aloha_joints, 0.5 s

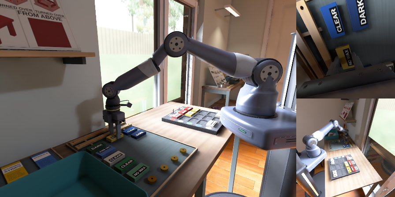R joints 12 76 42 0 62 125, 675 -131 36, 0 0 -100, -69 73 0, 39. Torso joints 577. Base. Camera 603 598 395, -12 -96 -24, -99 13 -1
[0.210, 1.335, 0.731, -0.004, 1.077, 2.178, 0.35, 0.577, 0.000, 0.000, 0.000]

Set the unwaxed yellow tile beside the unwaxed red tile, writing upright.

[0.309, 1.061, 1.158, -0.005, 0.922, 2.071, 0.27, 0.577, 0.000, 0.000, 0.000]
